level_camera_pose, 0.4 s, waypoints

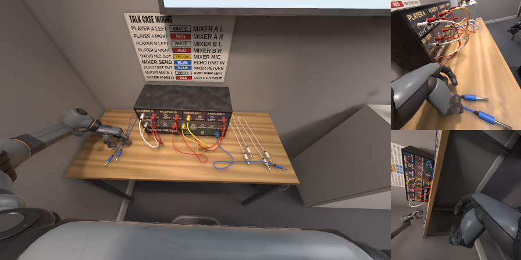R 147 705 -43, -95 -20 24, 12 49 87, 13, tips 17 26 108, 26 67 109, 6 44 75, -13 41 67. L -408 606 366, 9 93 -35, -90 -7 -44, 12, tips 17 -27 108, 26 -66 109, 6 -44 75, -13 -40 67. Base. Head 2 52. Camera 1441, 0 79 61, 100 0 0
R537676239405480524512549587013t500500500i500500500m500500500r500500500 L398652341509593465410493456012t500500500i500500500m500500500r500500500 B500500500 E500500

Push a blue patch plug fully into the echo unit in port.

Rt500499501r500500499 L398661339509593464410492458012i500499500 E499500
